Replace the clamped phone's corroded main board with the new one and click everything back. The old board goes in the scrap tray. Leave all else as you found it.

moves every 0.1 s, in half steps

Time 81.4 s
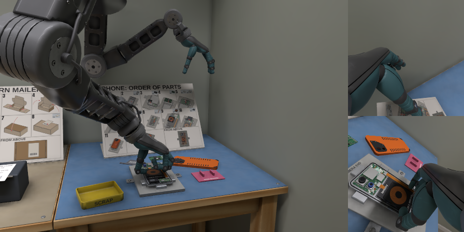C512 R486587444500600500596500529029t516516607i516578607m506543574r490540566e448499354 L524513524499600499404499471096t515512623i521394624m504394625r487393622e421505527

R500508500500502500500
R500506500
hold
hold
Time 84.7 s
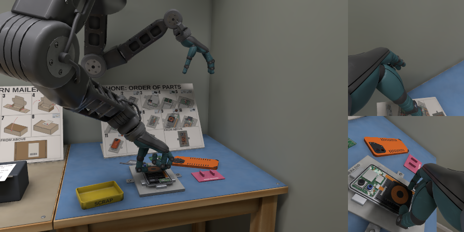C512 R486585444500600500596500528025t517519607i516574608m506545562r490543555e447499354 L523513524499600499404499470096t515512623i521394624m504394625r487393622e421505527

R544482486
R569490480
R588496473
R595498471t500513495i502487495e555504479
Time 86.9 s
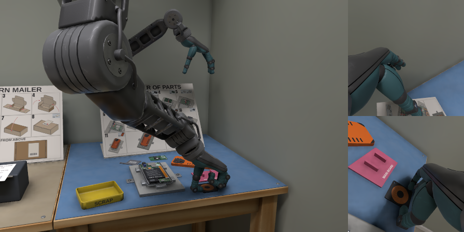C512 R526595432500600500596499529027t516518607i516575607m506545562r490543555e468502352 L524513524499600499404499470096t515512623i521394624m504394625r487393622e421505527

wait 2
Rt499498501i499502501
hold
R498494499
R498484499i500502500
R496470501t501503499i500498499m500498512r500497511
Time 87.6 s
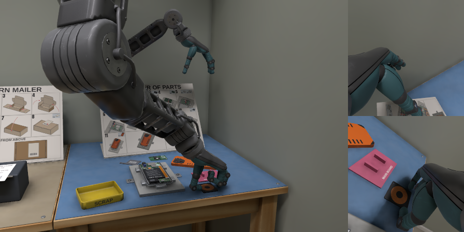C512 R526593432501600500596499529030t515516608i516577608m506545563r490543556e468502351 L523513524499600499404499471096t515512623i521394624m504394625r487393622e421505527

R487458502t501508498i501493498m500498510r500498509e498490480
R473458506t501506499i500495500m500499510r500499509
R457464510t500501499i500499500r500500503
R441476515501502498500t500503499i500497499m500500499r500500499
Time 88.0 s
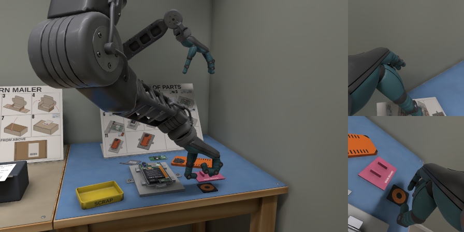C512 R520585433501600500596499529021t516522606i517572607m506543574r490540566e465500347 L524513524499600499404499471096t515512623i521394624m504394625r487393622e421505527

R426488517t501501500i501496500m500500501r500500501
R419498519501502496500t501502501r500500501
R419502519501502496500t501503501i500496501m500500501r500500501e453496510
R426504517i500496501e461496511
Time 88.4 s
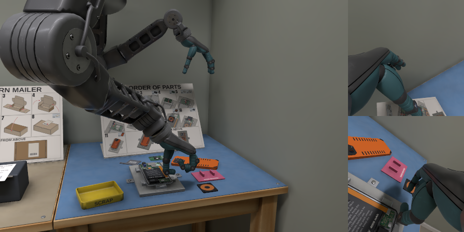C512 R503584437503600501596497527015t517525607i517567607m506543574r490540566e455499349 L523513524499600499404499470096t515512623i521394624m504394625r487393622e421505527

R440508513501502498500t500503500i500496501e469496511
R460514508t500503500i500496500
R480518504500502500500t500503500
R496514501t500503500i500498500
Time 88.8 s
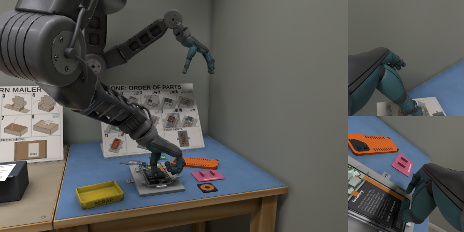C512 R496587438504600501596496526009t517529607i518563608m506543574r490540566e451498351 L523513524499600499404499470096t515512623i521394624m504394625r487393622e421505527

R500508500
R500502500t501502498i501496498m500500499r500500499
Rt500501500i500499500m500501500r500499500
Rt501503498i501496498m500500499r500500499
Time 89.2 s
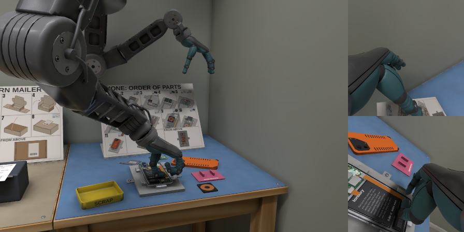C512 R496587438503600501596496526006t517531606i518561607m506544573r490540566e450499351 L523513524499600499404499470096t515512623i521394624m504394625r487393622e421505527

R500504500t500500501i500502501m500500501r500500501
R500508500
R500510500
R502506501
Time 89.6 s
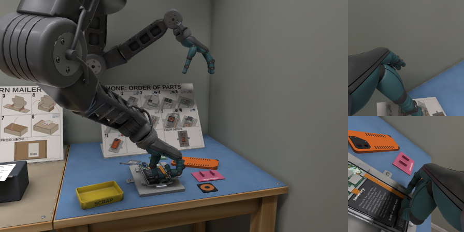C512 R496589438503600501596496526006t518532606i518562608m506543574r490540566e451499352 L523513524499600499404499470096t515512623i521394624m504394625r487393622e421505527

R502504501
hold
hold
Rt500505500i500495500
hold
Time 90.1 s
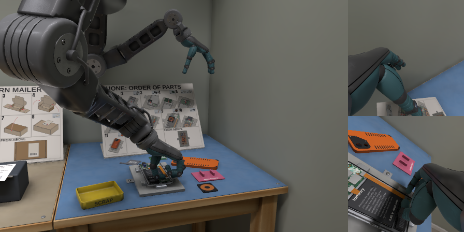C512 R496589438503600501596496526005t518532607i518562608m506543574r490540566e451499352 L524513524499600499404499471096t515512623i521394624m504394625r487393622e421505527

Ri500495500
Rt500498500i501495500
Ri501495500
Ri501495500
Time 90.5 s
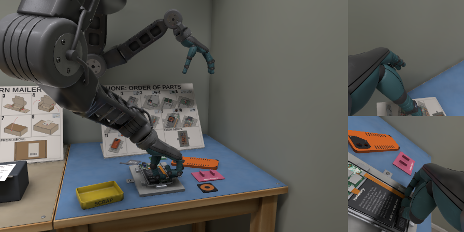C512 R497589438504600501596496526001t517533607i519555608m506543574r490540566e451499352 L524513524499600499404499470096t515512623i521394624m504394625r487393622e420505527

Rt500503498i500498498m500500499r500500499
Rt500505498m500500497r500500497
Rt500507498i500497498
Rt501505498m500500497r500500497
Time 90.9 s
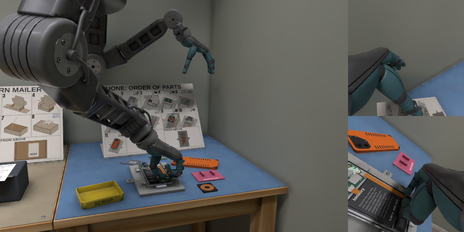C512 R496589438503600501596496526000t517534606i519556608m507543572r490540564e451499352 L523513524499600499404499470096t515512623i521394624m504394625r487393622e420505527

Ri501495498m500500497r500501498
R500500500r500501498
R500498500
R500496500
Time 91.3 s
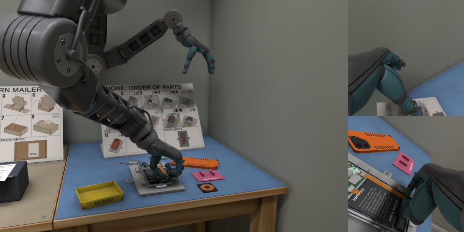C512 R496589438503600501596496526000t517534607i519555609m507543569r490541561e451499352 L524513524499600499404499470096t515512623i521394624m504394625r487393622e421505527

R500496500
R500494500
hold
R500496500
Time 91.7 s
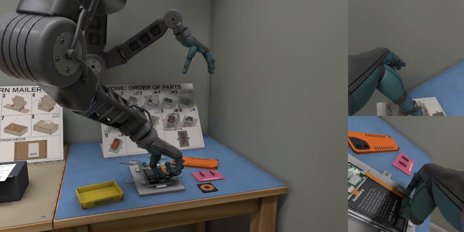C512 R496588438503600501596496526000t518534606i519555609m507543569r490541561e451499352 L524513524499600499404499470096t515512623i521394624m504394625r487393622e421505527

R500496500
hold
hold
hold
R496486501t500504499i501495497
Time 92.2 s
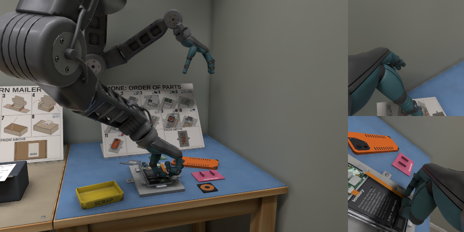C512 R496587438503600501596496526000t518534606i519555609m507543569r490541561e450499352 L524513524499600499404499470096t515512623i521394624m504394625r487393622e421505527

R489474503m500500499r500500499
R464472510498498499500
R436478518498496499500
R413486525498494499500m500501499r500500499e466492508
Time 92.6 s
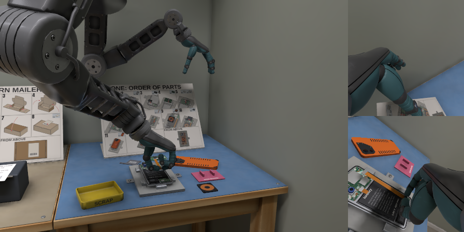C512 R489583440504600500596496527000t518534607i519555609m507543568r490541561e446497351 L524513524499600499404499471096t515512623i521394624m504394625r487393622e421505527

R402494526e464494514
R400500525498496499500m500500499
R399502527498496499500m500500499r500501499
R409510524498496499500
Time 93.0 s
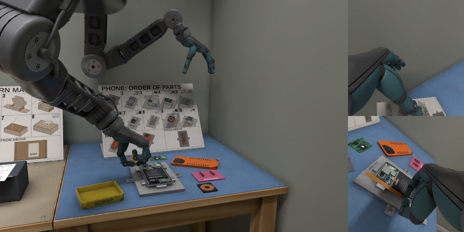C512 R469582445504600499595496531000t518534607i519555609m507544567r490542560e438496355 L523513524499600499404499470096t515512623i521394624m504394625r487393622e421506527

R422522522498496499500m500500499
R445540514
R464550510
R482548503r500500499
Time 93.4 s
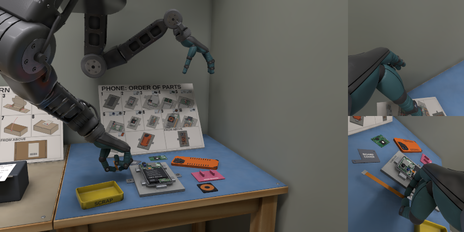C512 R457589449505600498595496532000t518534607i519555609m507544566r490542559e435496362 L523513524499600500404499470096t515512623i521394624m504394625r487393622e421506527

R493538502
R500526500
R500514500
hold
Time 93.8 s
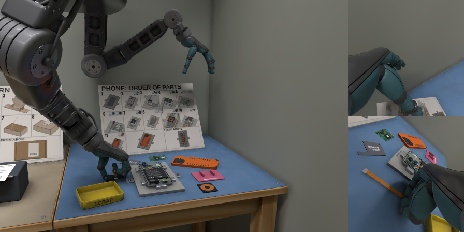C512 R456595449505600499595496532000t518534607i519555608m507544566r490542558e436498365 L524513524499600500404499470096t515512623i521394624m504394625r487393622e421505527

hold
Rt500503499i501496498
Rt500501499i500499499
Rt500499500i500501500
Rt500496500i499503500
Rt500494501i499505500
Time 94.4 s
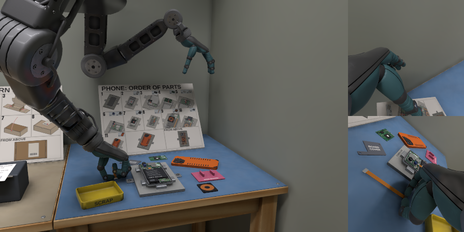C512 R456595449505600499595496532002t518533606i519556608m507544566r490542558e436498365 L523513524499600499404499470096t515512623i521394624m504394625r487393622e421506527

hold
Rt500497500i500504500
Rt500498500i500501500
R501500498
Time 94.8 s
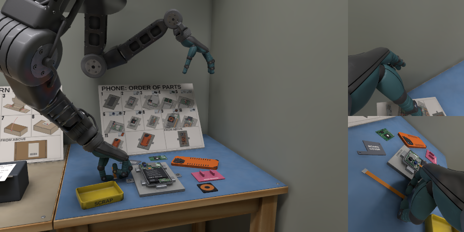C512 R456595449504600498595496532008t518529606i518561608m507544566r490542558e436498365 L524513524499600499404499471096t515512623i521394624m504394625r487393622e421506527

R500492500t500498501
R500482500t499495500i499505500m500500502r500499502
R503468499t499499500m500499505r500499505
R509458499t499498500i499507500m500500506r500499505
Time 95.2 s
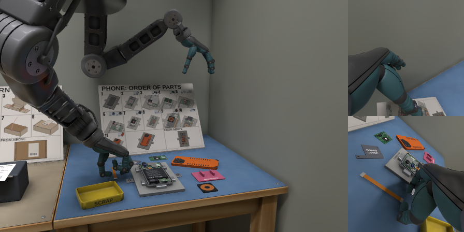C512 R456590449504600498595496532013t517526606i517565608m507543569r490541561e435497363 L523513524499600499404499471096t515512623i521394624m504394625r487393622e421506527

R518454497m500500505r500499505
R529458494t499496500i499506500
R538466491501500503500m500500502r500499502
R547476490501502503500t499495500i499505500r500500501
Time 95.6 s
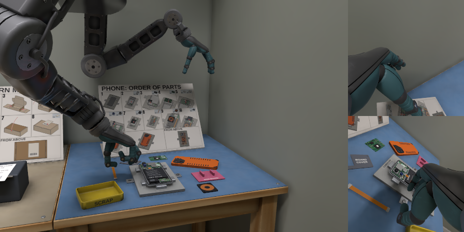C512 R462582447503600499595497532020t517523607i517571608m507544573r490540565e435495358 L523513524499600499404499471096t515512623i521394624m504394625r487393622e421506527

R559488487t500496500i500504500r500500501e525504481
R565496487501502503500t500496500i500505500
R572500485501502503500t499495500i499505499
R570500484501502503500t499495501i499505501
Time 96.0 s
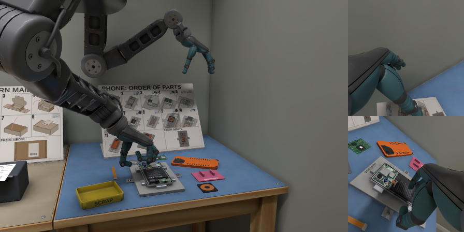C512 R476581445502600500595498531028t516517607i516577608m507544574r490540566e440496354 L524513524499600499404499470096t515512623i521394624m504394625r487393622e421505527

R565502485t499494504i499505504
R557504486501502503500i499504506
R545508491t500496506i500503506
R531514493t500497504
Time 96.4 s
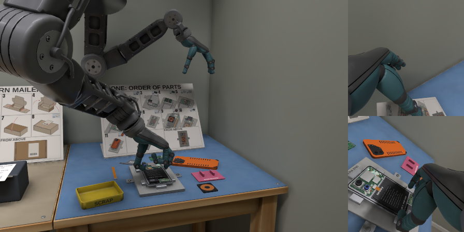C512 R487582442500600500596500530037t515511612i515583614m507544574r490540566e445497352 L524513524499600499404499470096t515512623i521394624m504394625r487393622e421505527

R516516497
R505514497
R498508499
R500504500
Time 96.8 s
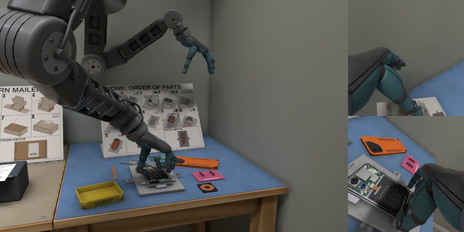C512 R488585442500600500596500530038t515510614i515583615m507544574r490540566e446498352 L523513524499600499404499470096t515512623i521394624m504394625r487393622e421505527

hold
hold
R498504499
R500508500
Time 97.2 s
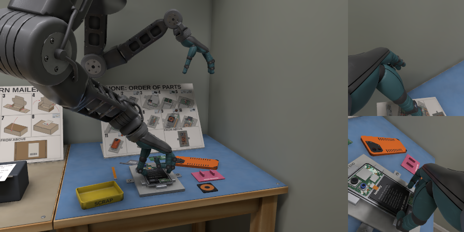C512 R488585442500600500596500530038t515510614i515583615m507544574r490540566e446498353 L524513524499600499404499471096t515512623i521394624m504394625r487393622e421505527

R500508500
R500508500500502500500t500502499i500499499
R500508500t500505499i500496499r500500499
R500508500t500502497i500497495r499500500
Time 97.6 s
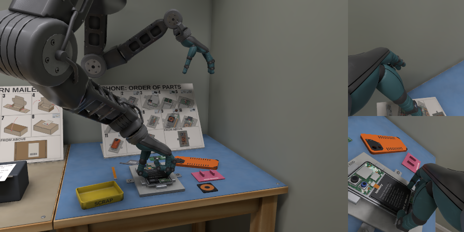C512 R488587442500600500596500529034t515513613i515581614m507544574r490540566e446498354 L523513524499600499404499470096t515512623i521394624m504394625r487393622e421505527

Rt500503500i500497500r500500499
R500506500t500510498i501490498m500500498r500500498
R500506500t501518497i502482497m500500497r500500497
R498510499t502522495i503480494m500500497r500500497
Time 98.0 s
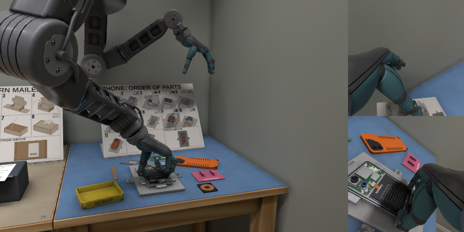C512 R488587442501600500596499529033t515513612i515579613m507544572r490540563e446498354 L524513524499600499404499471096t515512623i521394624m504394625r487393622e421505527

Rm500500497r500500497
R498512499t502521495m500500497r500500497
Ri503481494m500500497
Rm500500497r500501497
hold
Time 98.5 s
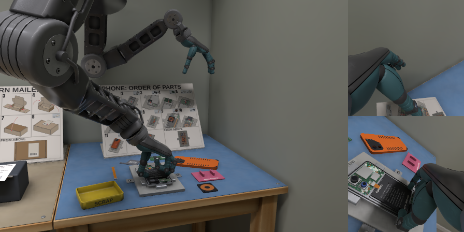C512 R488588442501600500596499529032t515514611i515579612m507544567r490541559e446499354 L524513524499600499404499470096t515512623i521394624m504394625r487393622e421505527

Rt502521495m500500497r500501497
R498506499
R498504499m500500497r500501498
R498500499
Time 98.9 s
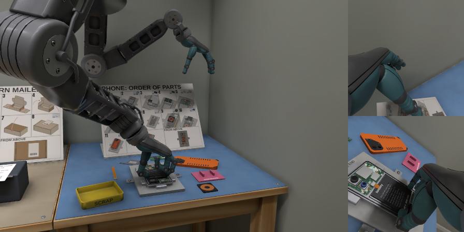C512 R488588442501600500596499529032t515514611i515579612m507544564r490542556e446499354 L524513524499600499404499470096t515512623i521394624m504394625r487393622e421505527

R498498499
R498496499i503481494m500501499r500501500e508500496
hold
R500494500
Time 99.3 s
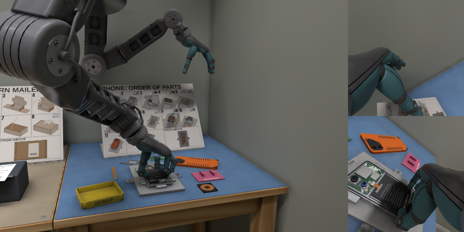C512 R488587442501600500596499529032t516514612i516579613m507545563r490543556e447499353 L524512524499600499404499470096t515512623i521394624m504394625r487393622e421505527

R500492500
hold
R500498500
hold
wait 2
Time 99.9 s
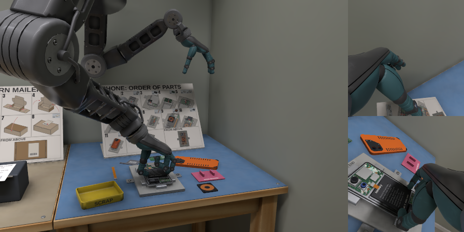C512 R488586442500600500596500529032t516515612i516579613m507545563r490543556e447498353 L523513524499600499404499470096t515512623i521394624m504394625r487393622e421505527

R500502500
hold
R500500500t501515496i502485495
R500498500t500505499i500495499
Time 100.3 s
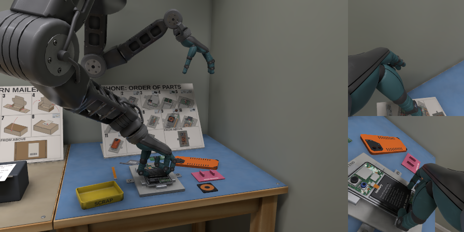C512 R488587442500600500596500529032t516514611i516579613m507545563r490543556e447498353 L523513524499600499404499470096t515512623i521394624m504394625r487393622e421505527

R500496500t500499502i500501502
R500494500t500498503i500501503
R500494500
R500494500t500498501i500502500m500499503r500499503
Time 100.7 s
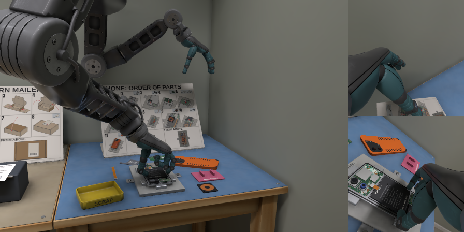C512 R488585442500600500596500529035t516513614i516580616m507545563r490543556e447498353 L524513524499600499404499471096t515512623i521394624m504394625r487393622e421505527

R499494502t500498500i500502500m500499507r500498506
R497494510t499498500i499502500m500499509r500497507
R494498519i499502500r500498506
R492500525m499500505
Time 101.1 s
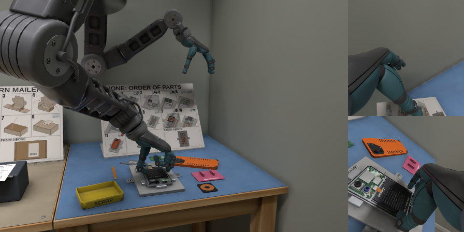C512 R487585444500600500596500529037t515511614i515583615m507543572r490540564e446498354 L523513524499600499404499470096t515512623i521394624m504394625r487393622e421505527

R492500525r500500502
R493500523
R493500523r500500501
R495500515
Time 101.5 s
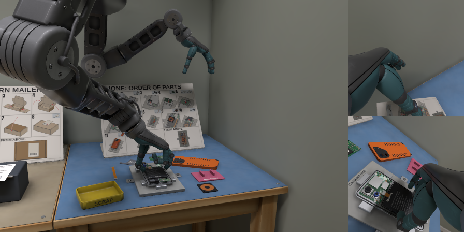C512 R486585449500600500596500529038t515511614i515583615m506543574r490540565e445500358 L524513524499600500404499470096t515512623i521394624m504394625r487393622e421505527

hold
hold
hold
hold
R500504500
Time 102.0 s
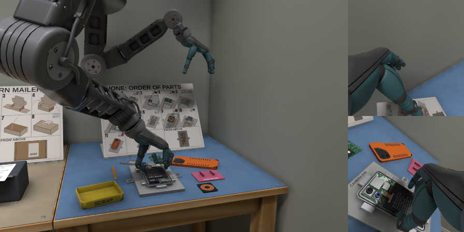C512 R486585449500600500596500529038t515510614i515583615m506543574r490540566e445500359 L524513524499600499404499470096t515512623i521394624m504394625r487393622e421505527

R501508498
R500508500
R500508500t500501498i500499499
R500506500t500504500i500496500
